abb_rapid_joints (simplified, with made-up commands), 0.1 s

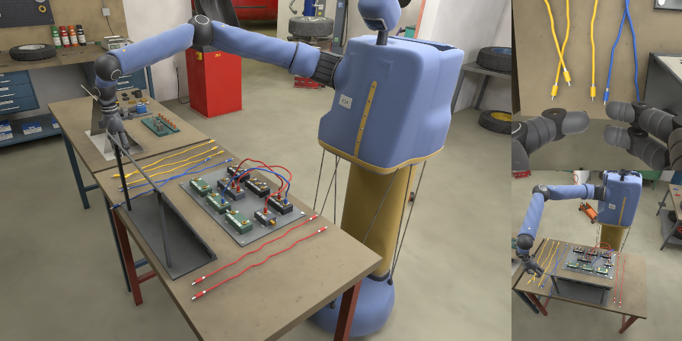R joints 113 39 -130 62 -76 28 22, 934 -539 162, -1 2 -100, 3 100 2, 16, tips 0 -20 159, 15 19 160, -15 18 160. Torso joints 691. Base. Camera 1271 784 830, -53 -68 -51, -79 61 1
MoveAbsJ [113.0,38.9,-130.0,62.0,-75.8,27.8,22.0], v10, fine, tool0;
g_MoveTo 15.7;
Set_thumb [0.0,-19.7,159.1];
Set_index [15.2,18.7,160.5];
Set_middle [-15.2,18.3,160.4];
Set_torso [691.1];
Set_base [0.0,0.0,0.0];

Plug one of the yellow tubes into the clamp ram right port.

MoveAbsJ [111.1,39.5,-129.6,63.1,-73.6,25.6,22.0], v300, fine, tool0;
Set_thumb [0.0,-19.6,159.1];
Set_index [15.2,19.2,160.4];
Set_middle [-15.2,18.2,160.4];
Set_base [0.1,0.0,0.0];
